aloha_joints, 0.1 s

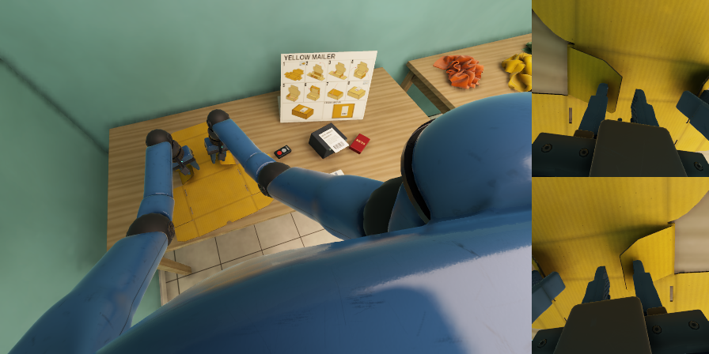R joints -12 36 52 11 -84 11, 639 -57 53, 4 19 -98, 0 -98 -19, 32. L joints -12 36 53 11 -85 11, 636 57 54, 4 -20 -98, 0 -98 20, 32. Torso joints 724. Base. Camera 90 -27 831, 43 -20 -88, -42 -91 0
[-0.208, 0.626, 0.929, 0.185, -1.478, 0.199, 0.34, -0.206, 0.637, 0.908, 0.185, -1.470, 0.200, 0.34, 0.724, 0.000, 0.000, 0.000]

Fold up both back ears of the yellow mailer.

[-0.189, 0.634, 0.984, 0.100, -1.584, 0.193, 0.35, -0.189, 0.637, 0.986, 0.095, -1.584, 0.198, 0.34, 0.724, 0.000, 0.000, 0.000]
